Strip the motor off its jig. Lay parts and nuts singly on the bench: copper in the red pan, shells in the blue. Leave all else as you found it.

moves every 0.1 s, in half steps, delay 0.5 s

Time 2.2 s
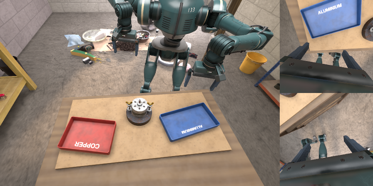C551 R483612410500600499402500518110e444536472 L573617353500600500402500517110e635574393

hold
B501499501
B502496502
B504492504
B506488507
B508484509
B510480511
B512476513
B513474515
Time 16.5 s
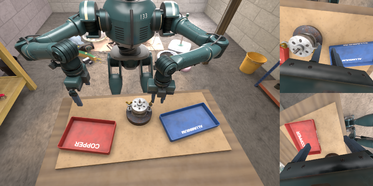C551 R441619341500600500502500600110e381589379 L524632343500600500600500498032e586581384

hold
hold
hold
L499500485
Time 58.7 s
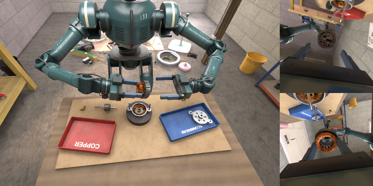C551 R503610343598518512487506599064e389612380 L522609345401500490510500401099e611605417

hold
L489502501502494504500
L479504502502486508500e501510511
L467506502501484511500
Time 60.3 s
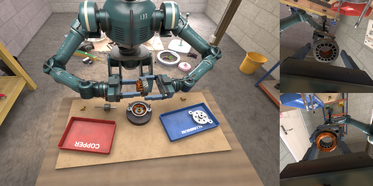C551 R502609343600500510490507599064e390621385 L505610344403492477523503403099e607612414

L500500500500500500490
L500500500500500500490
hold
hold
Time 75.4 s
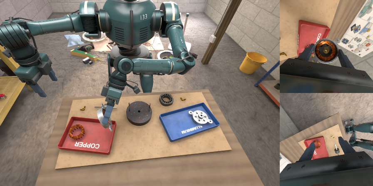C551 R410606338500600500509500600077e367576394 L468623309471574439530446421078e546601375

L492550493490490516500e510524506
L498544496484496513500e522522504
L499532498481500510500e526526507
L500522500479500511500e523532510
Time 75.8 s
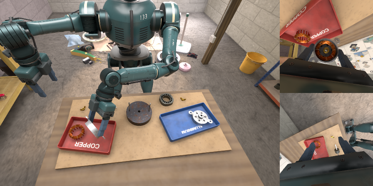C551 R410606338500600500509500600077e367576394 L459631303472575441572476435078e536604376

L500508500477500512500
L498500501478500509500e519516506
L498502501481500508500e519466485
L498500501488500507500e515428472
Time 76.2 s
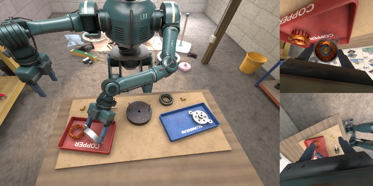C551 R410606338500600500509500600077e367576394 L456642300468568434582484444078e537607377

L504502500493500504500e505426475
L506502499e499452485
L504500498e500482496
hold
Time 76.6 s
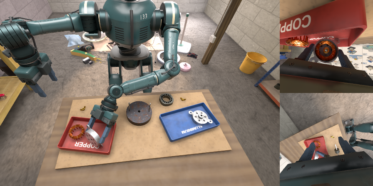C551 R410606338500600500509500600077e367576394 L456645301463553424583481447078e541613379

hold
hold
L500490500504500498500
L500476500509500495500
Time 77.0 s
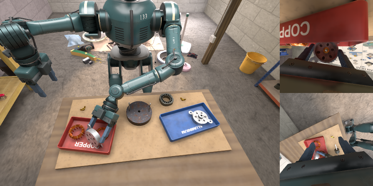C551 R410606338500600500509500600077e367576394 L456645300461546420583480448078e543599374

L501456502515500490500
L506442503519502485500
L522436507517512476500
L540440511508524464500
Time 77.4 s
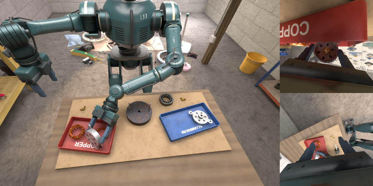C551 R410606338500600500509500600077e367576394 L456644300461547421583481448078e543599374

L559454514495536453500
L576470519486548447500
L585478521479554443500e571436515
L590480521476558441500e570434522
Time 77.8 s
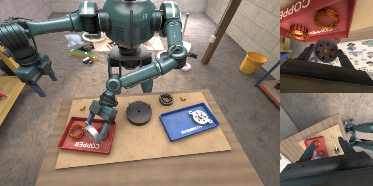C551 R410606338500600500509500600077e367576394 L457634301465559427580479444078e543589373

L592480520476560441500e569436529
L593482521476562441500e568440534
L593484521476560441500e563444539
L593488521476558442500e556446543
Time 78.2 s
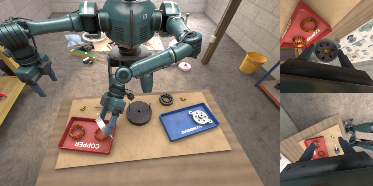C551 R410606338500600500509500600077e367576394 L472625304468567433547451427078e553573373

L593496521477552444500
L594506520478548446500
L596518520481542447500e562500537
L599526520482538448500e573528536
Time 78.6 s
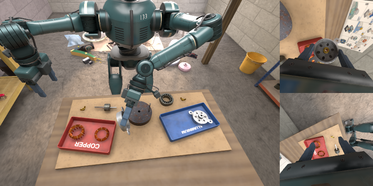C551 R410606338500600500509500600077e367576394 L492620309468569435485429432078e568559379

L599530520483536450500e574542538
L597532521485536449500e572546541
L597530521486534448500e564546545
L594532520488534447500e559544548
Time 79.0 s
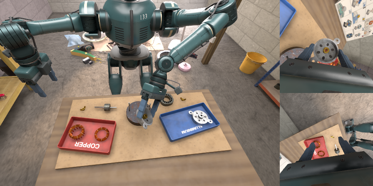C551 R410606338500600500509500600077e367576394 L515621314474570434429439463078e585550390

L582538518490530455500e544538540
L566542513493524465500e532536531
L544554511496516475500e520536517
L523560506497508486500e511544503
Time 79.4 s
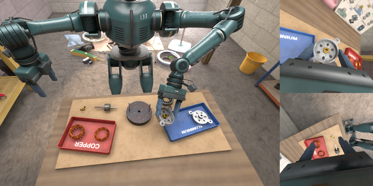C551 R410606338500600500509500600077e367576394 L537628319483571431405470492078e601560400

L510562502e504550495
L503556501e502542495
L500546500e495534491
L499532498
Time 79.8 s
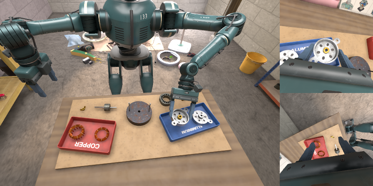C551 R410606338500600500509500600077e367576394 L552636322490571430401496510078e608566406

L499518498
L498508501
hold
L501502502502500499500
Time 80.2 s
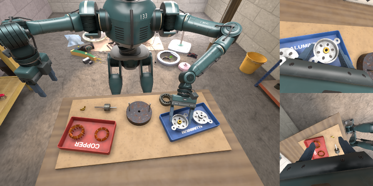C551 R410606338500600500509500600077e367576394 L554650323491570430401500512078e609578405

hold
hold
L500502500500500500513
hold
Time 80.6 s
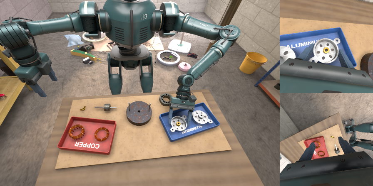C551 R410606338500600500509500600077e367576394 L553652323491570429401500512078e609579405

hold
hold
L500498500
L500490500
L500478500
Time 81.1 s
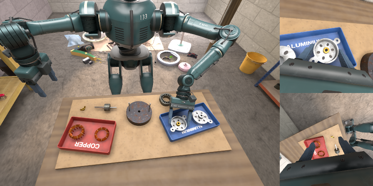C551 R410606338500600500509500600077e367576394 L554653323491570430401500512085e609580405

L500460500
L501446502502500499500
L502434508508500498500
L504430516517500498500
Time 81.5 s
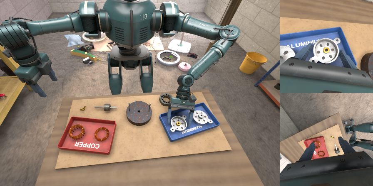C551 R410606338500600500509500600077e367576394 L554652323491571430401500512091e609579405

L505432531528500497500
L505438545536500495500
L505446549540500495500
L505458547540500495500
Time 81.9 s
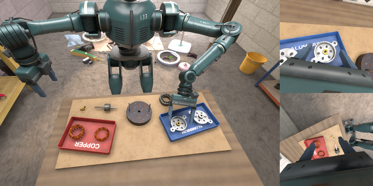C551 R410606338500600500509500600077e367576394 L554643323491571431401500512091e610572407

L502472535529500496500e487468498
L502482521519500497500
L501492511
L501498502503500501500
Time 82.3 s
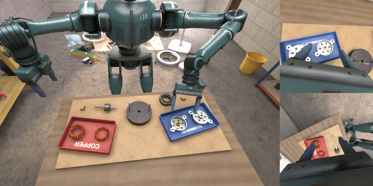C551 R410606338500600500509500600077e367576394 L555628331494585448401500512091e609560411

hold
hold
L500500500
hold
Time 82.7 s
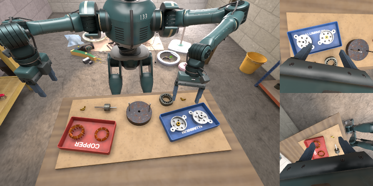C551 R410606338500600500509500600077e367576394 L555622338496594465401500513091e607555411

hold
hold
hold
hold
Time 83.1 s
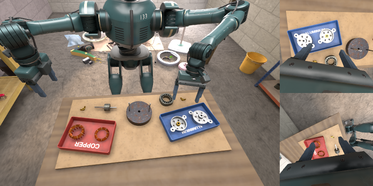C551 R410606338500600500509500600077e367576394 L555622338495594466401500513091e608556411

hold
hold
hold
hold
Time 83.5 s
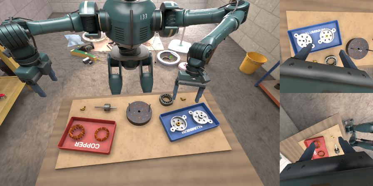C551 R410606338500600500509500600077e367576394 L555622338495594466401500513091e608556411

hold
hold
hold
hold
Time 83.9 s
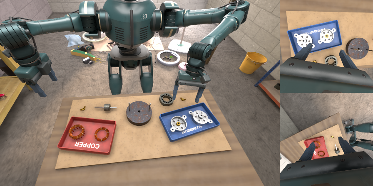C551 R410606338500600500509500600077e367576394 L555622338495594466401500513091e608556411

done
